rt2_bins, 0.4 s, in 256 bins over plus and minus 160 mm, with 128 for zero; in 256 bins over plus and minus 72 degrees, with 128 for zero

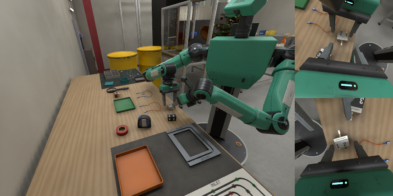R 443 -283 42, 13 13 -98, 82 -57 3, 62. L 473 -209 76, -35 -60 -72, -86 51 -1, 66. Camera 1108 10 479, -72 -50 -48, -55 83 -4

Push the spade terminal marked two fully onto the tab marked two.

0 112 66 132 128 116 72 203 114 101 119 128 128 128 101
